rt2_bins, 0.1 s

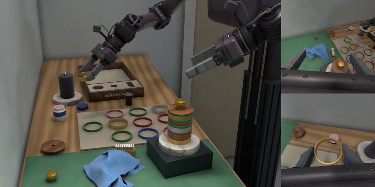R 608 -146 173, 75 4 -66, 6 -100 0, 69. L 458 333 322, 67 -51 -54, -61 -79 -1, 110. Base. Camera 922 1054 587, -37 -85 -37, -91 40 0

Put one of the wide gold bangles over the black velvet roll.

0 132 109 129 129 128 123 109 128 128 128 128 128 128 0 128 128 128
